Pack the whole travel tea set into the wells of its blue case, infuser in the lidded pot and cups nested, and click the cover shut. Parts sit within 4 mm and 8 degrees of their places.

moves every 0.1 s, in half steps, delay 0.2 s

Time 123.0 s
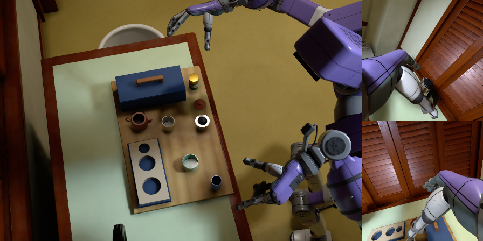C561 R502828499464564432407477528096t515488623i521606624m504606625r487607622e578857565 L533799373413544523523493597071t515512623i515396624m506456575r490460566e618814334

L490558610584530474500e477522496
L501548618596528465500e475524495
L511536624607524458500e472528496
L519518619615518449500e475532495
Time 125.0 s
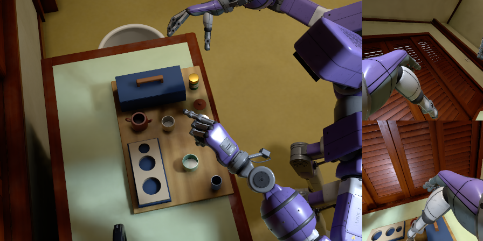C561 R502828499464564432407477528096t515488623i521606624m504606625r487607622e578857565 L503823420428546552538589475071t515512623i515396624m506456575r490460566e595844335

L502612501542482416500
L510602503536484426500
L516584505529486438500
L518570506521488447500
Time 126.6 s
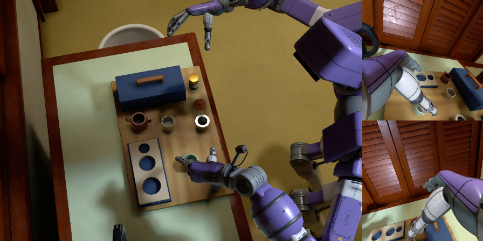C561 R502828499464564432407477528096t515488623i521606624m504606625r487607622e578857565 L506867423478562576596500528060t515506624i515405627m506456575r490460566e591855339

L499592506t500494500
L500592504t500497500i500501500
L501570503t500492500i500508500m500500498r500500499
L502550501t500499500i500501500m500500499r500501500
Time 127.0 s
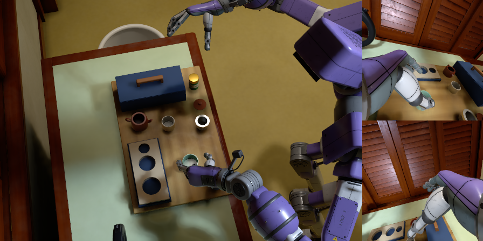C561 R502828499464564432407477528096t515488623i521606624m504606625r487607622e578857565 L505882426478561576596500527047t515495624i515410625m506456575r490460566e591863342

L500524500i500501500
Lm500500501
hold
Lr500499500
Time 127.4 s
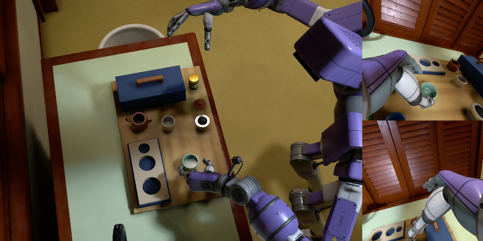C561 R502828499464564432407477528096t515488623i521606624m504606625r487607622e578857565 L505891426478561576596500528043t515493624i515413625m506456574r490460566e593868343

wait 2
L498512508
L495528520
L493540528
L492544530t500499500i500501500
L494532522t500495500i500505500
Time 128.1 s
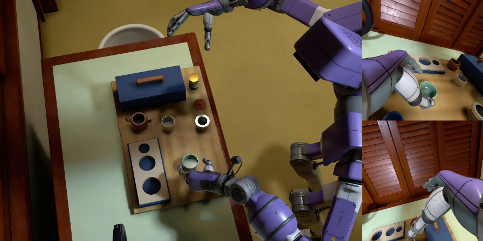C561 R502828499464564432407477528096t515488623i521606624m504606625r487607622e578857565 L505894428478561576596500528044t515494624i515413625m506456574r490459566e592871345

L496516511
Lt500495500i500505500
L500500500t500496500i500505500
Li500505500
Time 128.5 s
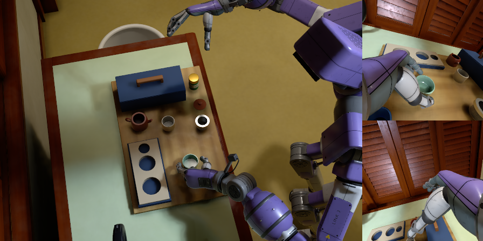C561 R502828499464564432407477528096t515488623i521606624m504606625r487607622e578857565 L503900432478561576596500528039t515490624i515417625m506456574r490459566e591877350

Lt500497500i500505500
Lt500497500i500505500
Lt500496500i500501500
Lt500497500i500503500
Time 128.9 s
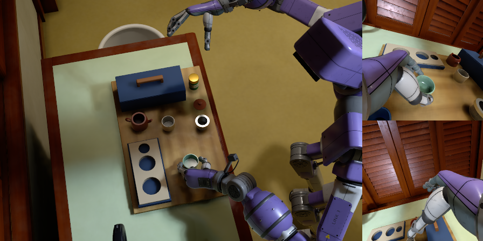C561 R502828499464564432407477528096t515488623i521606624m504606625r487607622e578857565 L503900432478561576596500528032t515487624i515422625m506456574r490459566e591877350

Lt500493499i500507499m500500498r500500498
Lt501489499i501512498m500500497r500500497
Lm500500497
L498486499t500488499i501513498m500500497r500500497
L494468499m500500497r500500497
L469452498m500500497e466476499
L436450500m500500497r500500497
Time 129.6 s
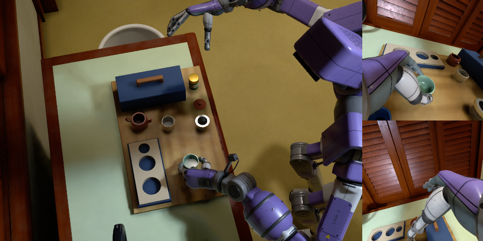C561 R502828499464564432407477528096t515488623i521606624m504606625r487607622e578857565 L503899432478561576596500528030t515485624i515424625m506456571r490459563e591877349

L406462499
L392480500t501487498m500500497r500499497
L390494499
L399502499m500500497r500499498
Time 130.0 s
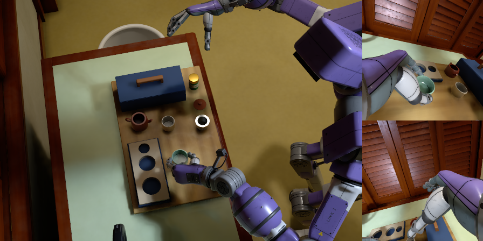C561 R502828499464564432407477528096t515488623i521606624m504606625r487607622e578857565 L492890432478562576596500527030t515485624i515424625m506456567r490459560e581873352

L427514499
L450520499m500499498r499499498
L475520499
hold
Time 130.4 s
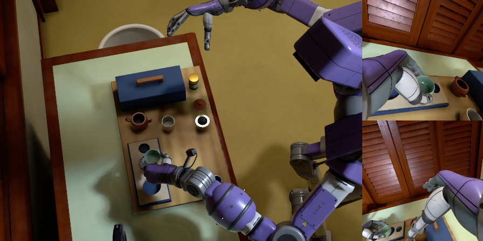C561 R502828499464564432407477528096t515488623i521606624m504606625r487607622e578857565 L472890432479561576596500527030t515485624i515424625m506456564r490458557e569873361

L498502499
hold
hold
L499502502
